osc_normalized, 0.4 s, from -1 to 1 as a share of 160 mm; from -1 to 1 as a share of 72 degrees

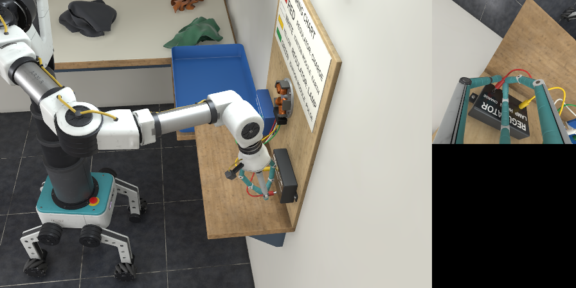R 740 -392 945, 27 4 -96, -23 97 -2, 6, tips 0 -12 199, 5 6 198, -4 7 198. Base. Camera 604 -1173 1944, 0 69 -72, 100 4 3

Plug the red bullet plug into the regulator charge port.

[0.040, 0.008, 0.002, 0.000, 0.000, 0.000, 0.97, 0.000, 0.000, 0.000, 0.000, 0.000, 0.000, 0.000, 0.000, 0.000, 0.000, 0.000, 0.000]
